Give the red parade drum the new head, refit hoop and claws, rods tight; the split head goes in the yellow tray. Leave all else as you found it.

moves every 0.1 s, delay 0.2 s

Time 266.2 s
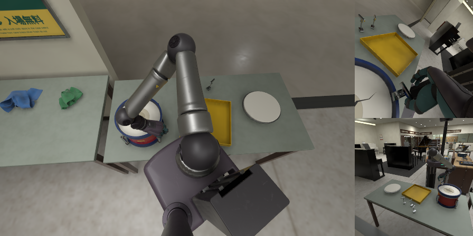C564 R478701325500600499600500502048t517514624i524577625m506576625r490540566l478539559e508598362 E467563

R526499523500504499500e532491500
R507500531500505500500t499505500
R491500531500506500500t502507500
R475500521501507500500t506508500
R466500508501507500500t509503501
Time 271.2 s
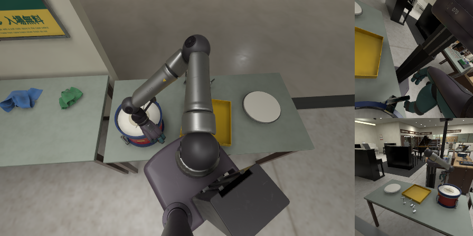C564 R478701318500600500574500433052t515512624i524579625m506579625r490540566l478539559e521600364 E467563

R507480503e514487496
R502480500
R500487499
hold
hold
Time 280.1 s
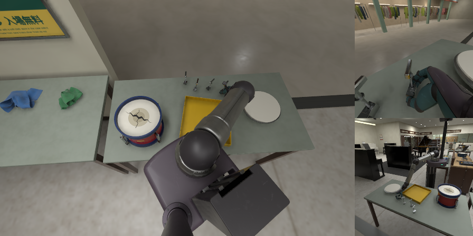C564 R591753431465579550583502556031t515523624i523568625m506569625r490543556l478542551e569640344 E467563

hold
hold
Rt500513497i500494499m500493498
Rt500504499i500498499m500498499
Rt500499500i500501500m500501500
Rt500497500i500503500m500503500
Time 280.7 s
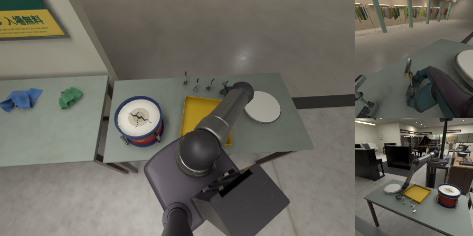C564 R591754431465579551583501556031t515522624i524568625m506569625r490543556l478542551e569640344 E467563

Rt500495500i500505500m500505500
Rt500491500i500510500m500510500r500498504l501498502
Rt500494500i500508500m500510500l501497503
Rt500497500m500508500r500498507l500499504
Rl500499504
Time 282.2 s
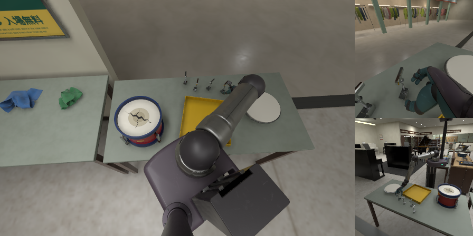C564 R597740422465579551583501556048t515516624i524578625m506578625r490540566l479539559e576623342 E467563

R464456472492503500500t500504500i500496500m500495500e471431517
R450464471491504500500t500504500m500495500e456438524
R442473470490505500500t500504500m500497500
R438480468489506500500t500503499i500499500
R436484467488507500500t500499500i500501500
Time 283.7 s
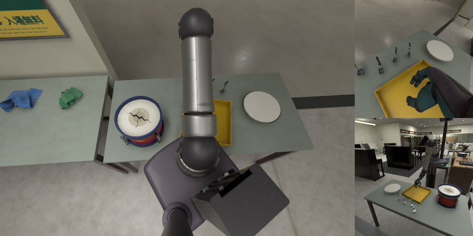C564 R535713384471593522593521531031t515524624i523570625m506570625r490540566l479539559e509574353 E467563

R436486467489507502500
R436486467489506503500
R436486468489506503500e395514426
R436486468489506503500
R436486468489506503500
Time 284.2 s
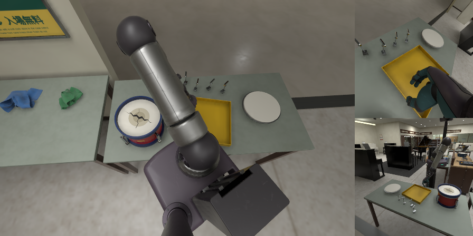C564 R510707371470595510594528518031t515524624i523570625m506570625r490540566l479539559e468573334 E467563

R437489468489506503500
R440492469490506503500
R458495477492504502500
R477497487
R493499495498501501500
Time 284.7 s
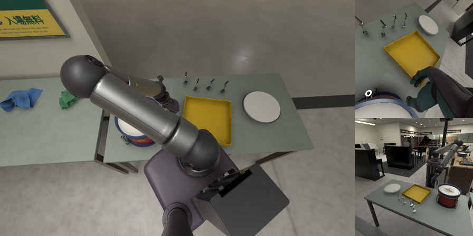C564 R485703359467594500594533506031t515524624i523570625m506570625r490540566l479539559e447577307 E467563

hold
R500500499
hold
R499503499
R496511500
R493518500
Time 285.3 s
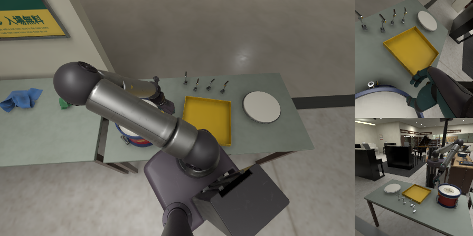C564 R483703357466594499594534505031t515524624i523570625m506570625r490540566l479539559e446577306 E467563

R491522500500500501500
R491521499t500505500i500495500m500496500
R494516499
R496511499t500505500i500495500m500495500
Rt500504500i500495500m500495500
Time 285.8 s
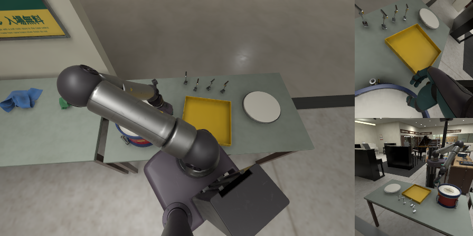C564 R480710357466594498594534505027t515526624i523567626m506568625r490540566l479539559e444582308 E467563

Rt500504500i500495500m500495500
Rt500504500i500494500m500495500
Rt500504500i500494500m500495500
Rt500504500i500494500m500495500
Rt500504500i500500499m500495500
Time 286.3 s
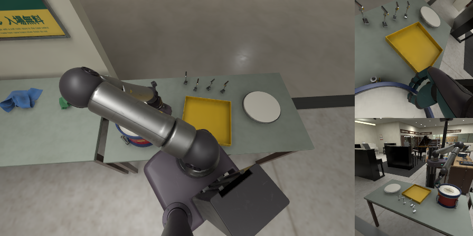C564 R479712357466594499594534504012t515533624i524559626m506560625r490540566l479539559e444583308 E467563

Rt500499500m500495500
Rt501507498i499494499m500498499
Rt501515495i499490498m499495496r500500497l500501498
Rt502521492i498488496m499492495l501500497
Ri498490496r500500497l501500497
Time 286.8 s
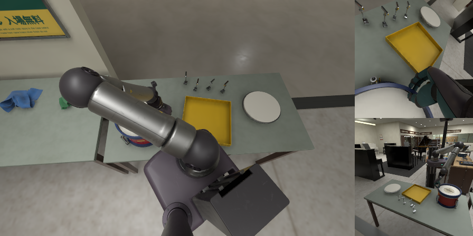C564 R479712357466594498594534505007t515534624i524556626m506556626r490540566l479539559e444583308 E467563

Rt502520493i498490496r500500497l501501498
R501495499l500500498
R501490499r500500497l500500498
R501482500
R502476500t502520492r500500497l500501498
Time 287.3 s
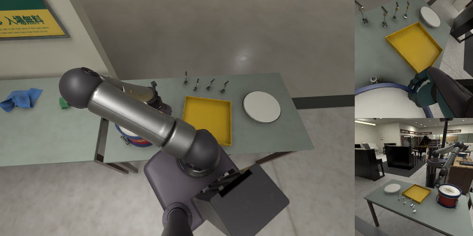C564 R479712357466594499594534504005t515535624i524555625m506555624r490540561l479539555e444583307 E467563

R502470500
R502469499
R501476499i497490496m500493497r499501498l500501499
hold
R501494500
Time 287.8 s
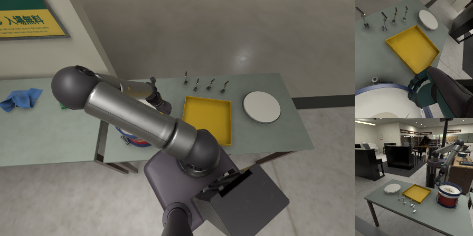C564 R479702357466594499594534505005t515535624i525554625m506556624r491540558l479540552e445576302 E467563

Rr500502499l500501499
hold
hold
R506497512500508502500
R511496525500515502500e501511518
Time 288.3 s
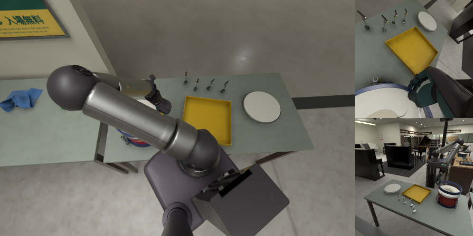C564 R479700357466594499594534504005t515535624i524555625m506556625r490543556l478542551e446575301 E467563

R515496536500522502500e501516526
R516497539500524502500
R515498540500525503500
R516499540500525503500
R516500539500526503500
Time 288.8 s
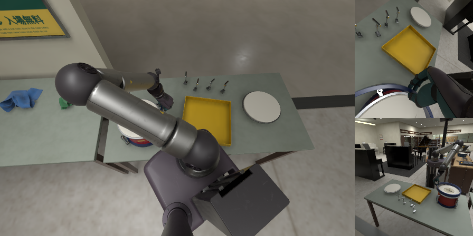C564 R483699368466594506592535483005t515535624i524554625m507556625r490543556l478542551e446580310 E467563

R516500540501526502500
R516501540501525502500
R515501540501525502500
R516503539501525502500
R515506539501525502500
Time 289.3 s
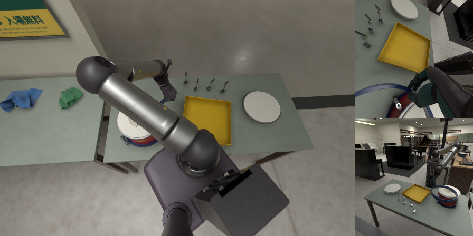C564 R488699384468593519580537452005t515535624i524554625m507556625r490543556l478542551e451588324 E467563

R515516539502525502500
R514529538502524502500
R511545530501519502500e518546532
R508557520501513502500e515551526
R505566510501507501500e512553519
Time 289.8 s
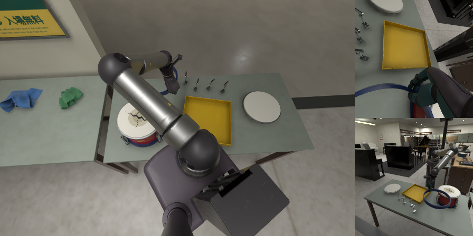C564 R494706401475592530558539429005t515535624i524554625m507556625r490543556l478542551e458600338 E467563

R503569504
R501569500
R501565499t503521492i497489495m499493497
R501557499
R501549499
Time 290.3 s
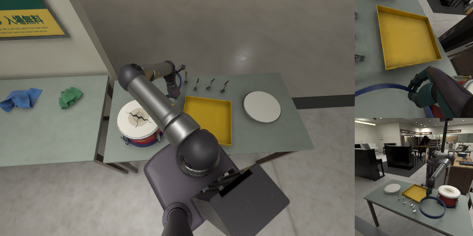C564 R496732405478592532552539424005t515535624i524554625m507556625r490543556l478542551e463621345 E467563

R501538499
R501530499
R501521499
R501515499
R500509499
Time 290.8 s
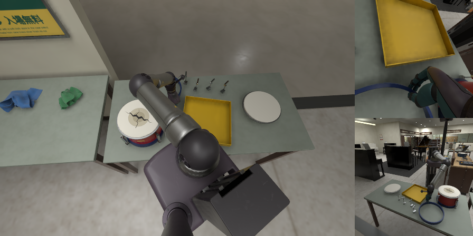C564 R496750405478592532552539424005t515535624i523555625m506556625r490543556l478542551e468633346 E467563

hold
hold
hold
R500500499500500500500t502516495i499491497m500496499
Rt501505498i500497499m500498499
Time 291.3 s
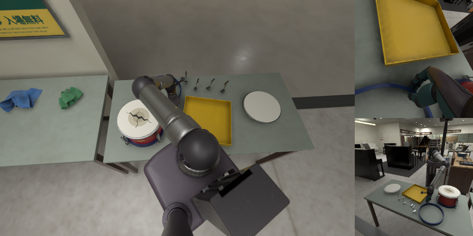C564 R496753405477592532552539424005t515535624i523554625m506556624r490543556l478542551e469634347 E467563

Rt500499500i500501500m500501500
R501500500t500497500i500503500m500504500
R501500500t500496500i500505500m500506500
Rt500487500i501517500m500515501r500498504l501498502
Rt500490500i500515500r500499504l501497504
Rr500498507l500499504
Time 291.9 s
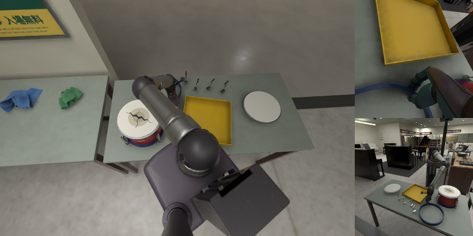C564 R496753405478592532552539424015t515530624i524559625m506561624r490543556l478542551e469635347 E467563

Rl500499503
Rr500500503
R501499499r500500502l500500502
R502495497i500502501r500500502l500500502
R503488495i500503501r500500502
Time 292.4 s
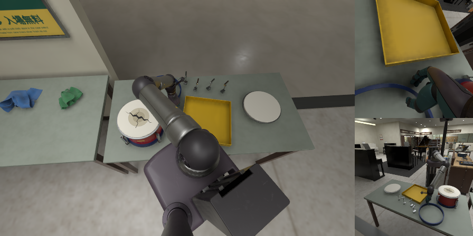C564 R496753405478592532552539424035t515521624i524571625m506572625r490540564l478539556e469635347 E467563

R505478492i500501500l501500502
R506470489501498501500t500496500i500503500m500504500e485473493
R504466484504490502500e481465491
R502466479506482505500t500497500l500500501e481456489
R498468475508473507500
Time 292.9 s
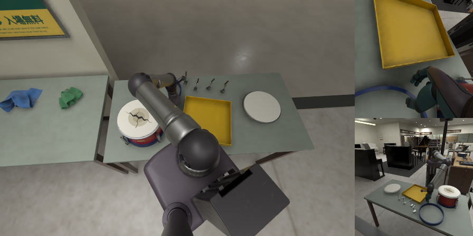C564 R497745402476591532554540426042t515518624i524575626m506575625r490540566l479539559e464627345 E467563

R496469472509468509500
R494471472508465511500
R494471472508463512500
R494471473506463513500
R493471473505463513500e538448513
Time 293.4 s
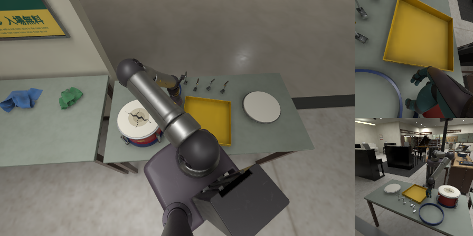C564 R494733392451583527572556458043t515518624i524576626m506576625r490540566l479539560e464604345 E467563

R493471474504462514500e540456512
R492472475503462514500
R492472475501462515500
R491473476500463515500
R490476477498466514500
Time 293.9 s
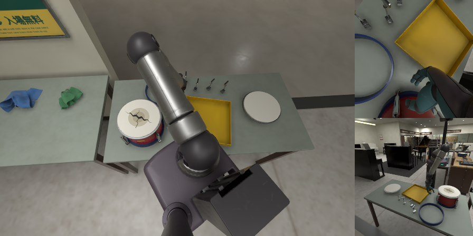C564 R490721380429571500571571499043t515518624i524576626m506576625r490540566l479539560e479586349 E467563

R488483479498470512500
R484495482498479509500
R482506486499488505500
R486509490
R492507494500498501500
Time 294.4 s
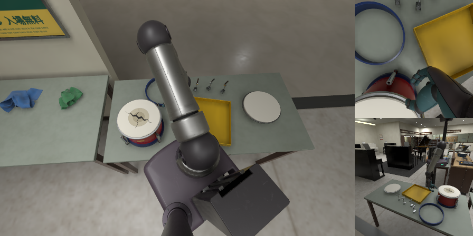C564 R484715371424559471555581521043t515518624i524576626m506576625r490540566l479539560e486582351 E467563

hold
hold
hold
hold
R493500497e490501496
R486499494e487500494
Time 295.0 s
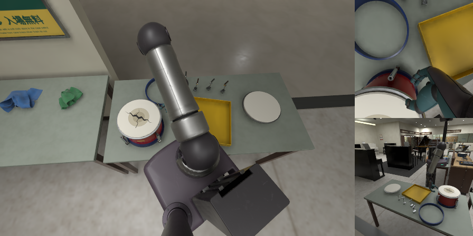C564 R482717370425558470554581522043t515518624i524576626m506576625r490540566l479539560e485583351 E467563

R479499492e485499492
R478500491t500506500i500494500m500495500
R482501492
R487501494t500506500i500493500m500495500
Rt500505500i500493500m500495500
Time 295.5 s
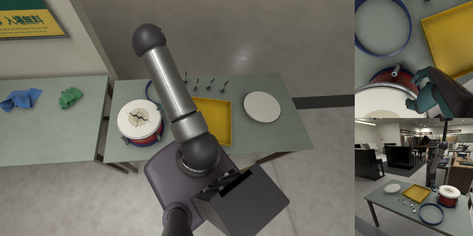C564 R476717368425558470554581522038t515520624i524573626m506573626r490540566l479539560e481582349 E467563

Rt500504500i500493500m500495500
Rt500504500i500493500m500495500
R500500499t500499500i500499499m500495500
Rt500499500m500497500
Rt500506499i499494499m500498499l500500499
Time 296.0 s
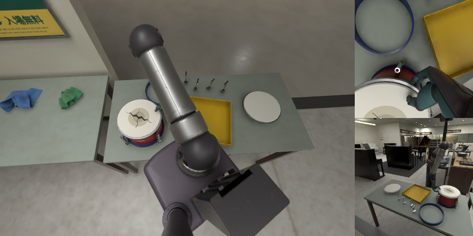C564 R474717367425558470554581522024t515526625i524564626m506566626r490540566l479539560e480582348 E467563

Rt501509498i499493499m500497498r500500498l500500498
Rr500500497l500500497
Rr500500497
Ri499494498l501501498
R499496499r500501498
R499489499
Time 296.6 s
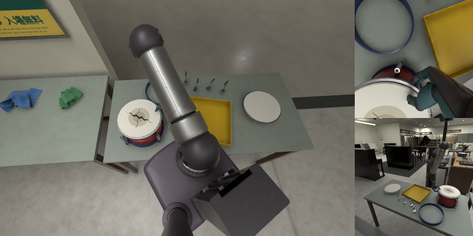C564 R474717367425558470554581522021t515527624i524563626m506564625r490540563l479540556e480582348 E467563

R498481498499500501500t500508498i499493498m500498499l500500499
R497475498499500503500
R495472496498500505500t501509498i499491498m500496499r500500498l500500499
R492472496497500508500t501506499i499491498l500500499
R489473494496499510500t500503499i499493498m500497499
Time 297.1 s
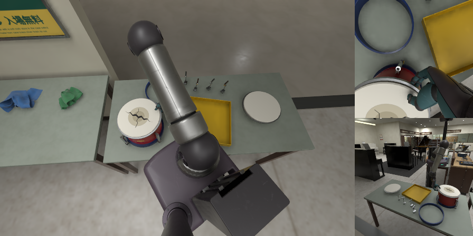C564 R473711367423557470553582521019t515531623i524564626m506564625r490541561l479540555e481577346 E467563

R490474495496500510500t501506499
R490474495496500510500t501509498m500498500
R488472494497500508500t501510498m500498500
R485470493i500496499m500497499
R483466492499500503500t501508498i499494499m500496499r499501499l500501499e494476479
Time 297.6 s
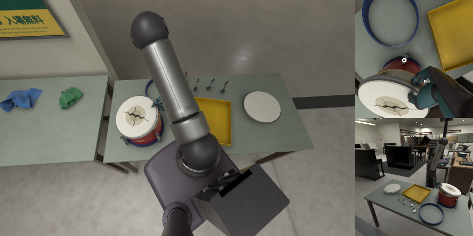C564 R468700365417545467542589516011t515534623i523560625m506561624r490541560l479540554e485570344 E467563

R480464491t501508498i499492499m500496499
R479463491t501508497i499492498m500496499r500501498l500501498
R476463490t501510497i499492498m499496499
R474464489t501512496i499492498m499496499r500501498
R474464489l500500499
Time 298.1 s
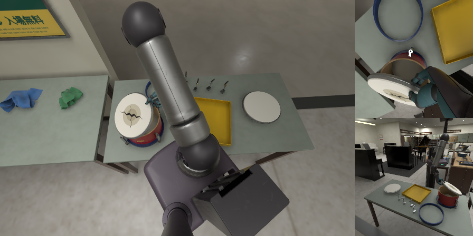C564 R460686362416542467540591516003t515538622i523556625m506556623r490542558l478541552e483560334 E467563

R476464489t502512496i499493498m500497499
R478462490r500500499
R481460491m500496499
R486465493t502512496
R492477495i499494498m500495498
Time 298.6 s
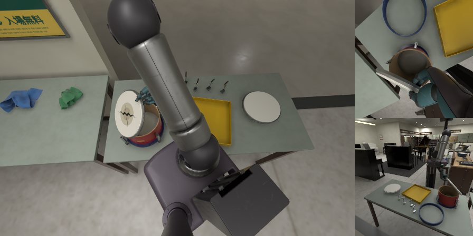C564 R450672358416543467540590516000t515539623i524554625m506555623r490543556l478541551e482549321 E467563

R497489498
hold
hold
Rt501513495
R505498499500501501500
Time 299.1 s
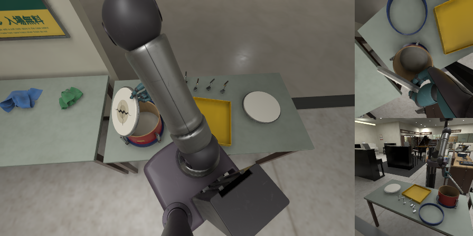C564 R448666357416543467540590516000t515539623i524553625m506554623r490543556l478541551e483546316 E467563

R523493499499507501500
R544488500499514500500
R561483501499520500500e525483486
R568482500499523500500
R570483500499524500500
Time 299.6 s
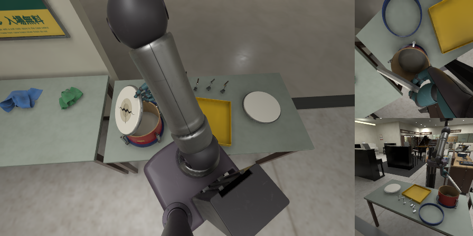C564 R458663357412542477541591510000t515539623i524553625m506554623r490543556l478541551e489543314 E467563

R569484500499524500500
R569487500499524500500t502513495i499495499m499494497
R569490499499524500500
R569493499499524499500
R569496499499524499500
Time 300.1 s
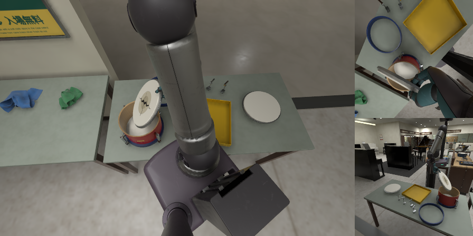C564 R486657359410542506542591495000t515539623i524554625m505554623r490543556l478541551e499537309 E467563

R569499500499524500500
R568502500499524500500
R567510500499523500500
R564520500499522500500e514517539
R561533500499521500500e517526553
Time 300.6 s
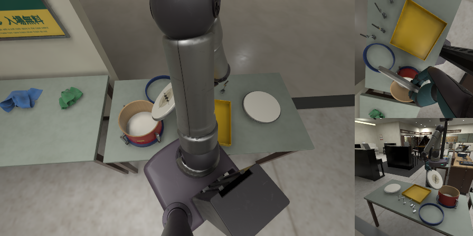C564 R513657361417543535538590480000t515539623i524553626m505554623r490543556l478541551e506537312 E467563

R557541500500520500500e523533559
R554547500500520500500
R553549500500519500500
R553550500499519500500
R552550499499519500500
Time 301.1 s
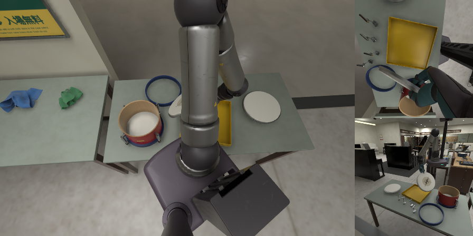C564 R536673362430543556531590470000t515539623i524553626m505554623r490543556l478541551e516550334 E467563

R551549499499519500500
R548547499500518500500
R535534499500513500500
R520519499
hold
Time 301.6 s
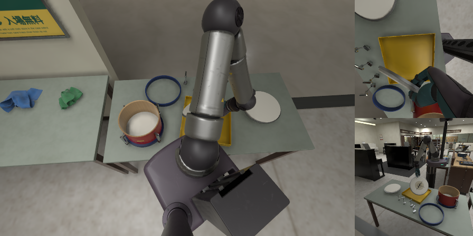C564 R556692363445544571522590462000t515539623i524553626m505554623r490543556l478541551e533568349 E467563

hold
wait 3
R499499499
R498499499
hold
hold
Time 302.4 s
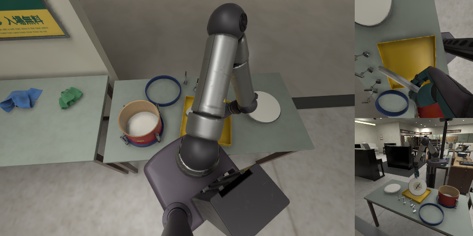C564 R558694363447544572522590461000t515539623i524553626m505554623r490543556l478541551e535570350 E467563

hold
hold
R498509501501501500500e500511507
R496519504502501499500e503518511
R494526505503501499500e505525513
R494527506
